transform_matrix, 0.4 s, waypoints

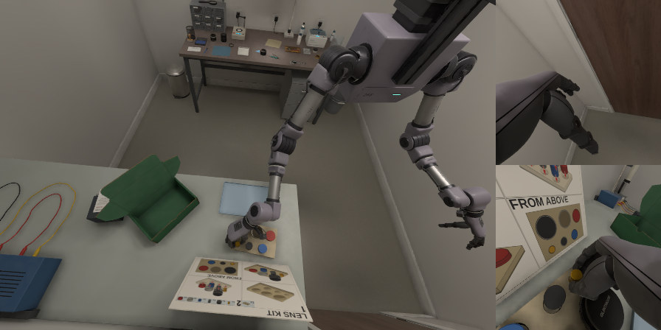R 505 -585 37, 30 4 -95, 13 -99 0, 22, tips 14 28 124, 22 65 125, 5 65 126, -12 42 56, -28 41 51. L 573 430 109, 16 -4 -99, -85 -51 -11, 96, tips 15 12 123, 26 -105 124, 5 -106 125, -16 -106 122, -40 -102 103. Base. Camera 620 -614 938, -50 11 -86, 10 99 7
right matrix: 0.946 0.129 0.296 0.505 0.122 -0.992 0.042 -0.585 0.299 -0.004 -0.954 0.037; gripper: 0.022; thumb: 0.014 0.028 0.124; index: 0.022 0.065 0.125; middle: 0.005 0.065 0.126; ring: -0.012 0.042 0.056; little: -0.028 0.041 0.051
left matrix: 0.497 -0.854 0.156 0.573 -0.860 -0.509 -0.043 0.430 0.116 -0.113 -0.987 0.109; gripper: 0.096; thumb: 0.015 0.012 0.123; index: 0.026 -0.105 0.124; middle: 0.005 -0.106 0.125; ring: -0.016 -0.106 0.122; little: -0.040 -0.102 0.103
base: 0.000 0.000 0.000

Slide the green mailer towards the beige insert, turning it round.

right matrix: 0.946 0.129 0.296 0.486 0.122 -0.992 0.042 -0.570 0.299 -0.003 -0.954 0.145; gripper: 0.036; thumb: 0.015 0.022 0.124; index: 0.023 0.072 0.125; middle: 0.005 0.073 0.125; ring: -0.012 0.040 0.065; little: -0.027 0.038 0.059
